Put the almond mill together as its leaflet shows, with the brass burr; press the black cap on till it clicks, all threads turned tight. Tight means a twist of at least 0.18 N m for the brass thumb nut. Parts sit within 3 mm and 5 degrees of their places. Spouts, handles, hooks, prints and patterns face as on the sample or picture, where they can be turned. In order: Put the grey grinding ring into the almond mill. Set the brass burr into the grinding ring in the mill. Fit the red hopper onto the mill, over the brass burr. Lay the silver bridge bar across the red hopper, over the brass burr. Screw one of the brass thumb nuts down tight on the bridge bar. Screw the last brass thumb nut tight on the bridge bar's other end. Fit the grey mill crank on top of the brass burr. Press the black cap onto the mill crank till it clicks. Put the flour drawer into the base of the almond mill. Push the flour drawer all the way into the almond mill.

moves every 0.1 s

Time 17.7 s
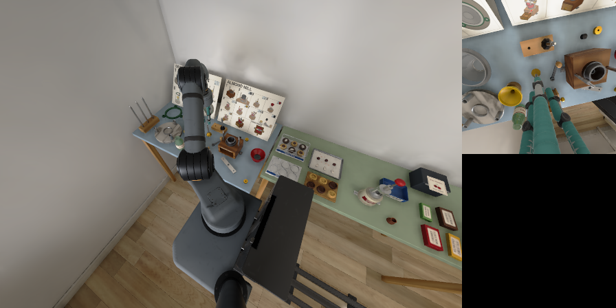C556 R463674432500600500600500501030e465578377

R497516499
R497522499
R498525499
R499526499
R500524500
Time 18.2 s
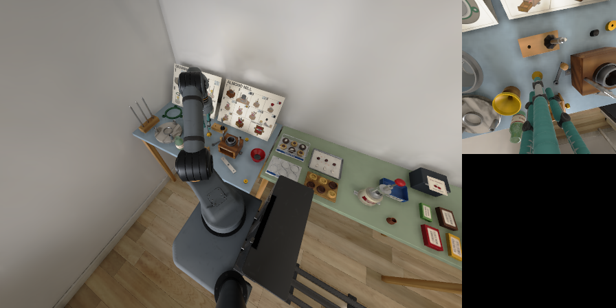C556 R462687431500600500600500501030e464584380

R500519500
R500513500501500500500
R500506500
hold
R500500500
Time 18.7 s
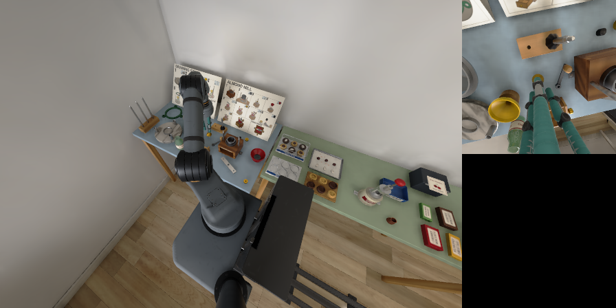C556 R462692431501600501600499501030e464588381

R500500500500500500477
hold
hold
hold
hold
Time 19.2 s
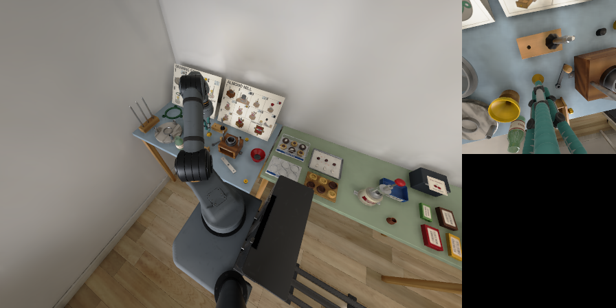C556 R462692431501600501600499501011e464588381

hold
hold
hold
hold
hold
R500488500
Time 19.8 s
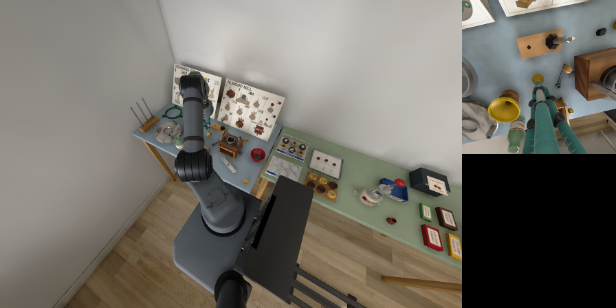C556 R462692431501600501600499501010e464588381

R501474500500501500500
R503460498500504500500
R507452495500506500500
R513449491500508500500
R519451486499510500500
